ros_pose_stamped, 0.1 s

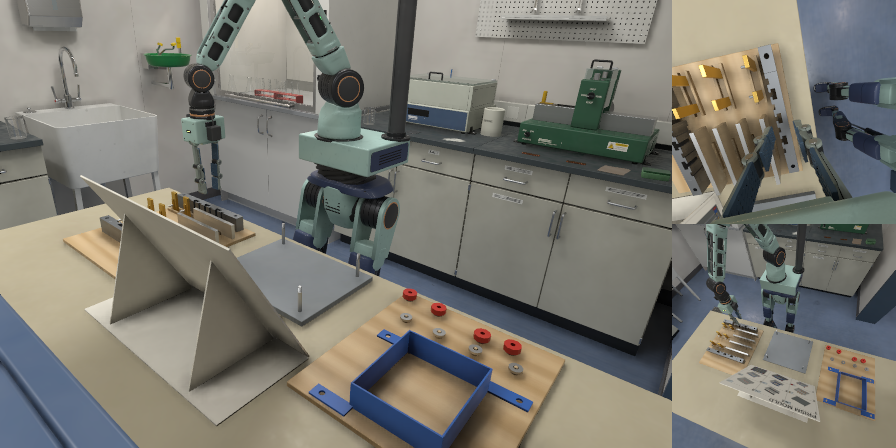R 398 -157 114, -1 1 -100, -100 -6 1, 35. Base. Camera 1093 862 521, -71 -58 -40, -64 77 3
pose: {position: {x: 0.3984, y: -0.1571, z: 0.1144}, orientation: {x: 0.728, y: -0.685, z: -0.007, w: 0.001}}
gripper: {position: 0.0347}
base: {forward: 0.0000, left: 0.0000, turn_left: 0.000}

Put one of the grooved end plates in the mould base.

pose: {position: {x: 0.3990, y: -0.1643, z: 0.0974}, orientation: {x: 0.713, y: -0.701, z: -0.001, w: -0.001}}
base: {forward: -0.0002, left: 0.0001, turn_left: 0.000}
